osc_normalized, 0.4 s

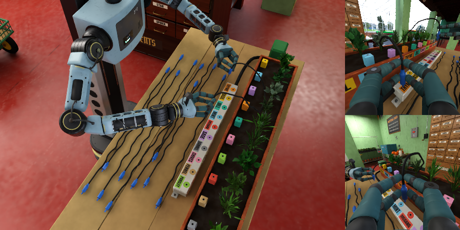R 540 -135 211, 63 76 -14, 76 -65 -7, 2, tips 19 -8 132, 19 10 132, -19 16 130, -19 -8 131. L 533 165 126, 65 -75 -9, -75 -66 6, 2, tips 18 8 132, 19 -10 132, -19 -11 130, -19 13 130. Base. Camera 753 -911 1202, -26 53 -81, 90 43 0

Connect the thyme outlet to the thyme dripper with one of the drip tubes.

[0.334, 0.348, -0.046, 0.096, -0.066, -0.062, 1.00, 0.000, 0.000, 0.000, 0.000, 0.000, 0.000, 0.000, 0.000, 0.000, 0.000, 0.000, 0.000, 0.105, -0.114, -0.057, -0.012, -0.117, 0.040, 1.00, 0.000, 0.000, 0.000, 0.000, 0.000, 0.000, 0.000, 0.000, 0.000, 0.000, 0.000, 0.000, 0.000, 0.000, 0.000]
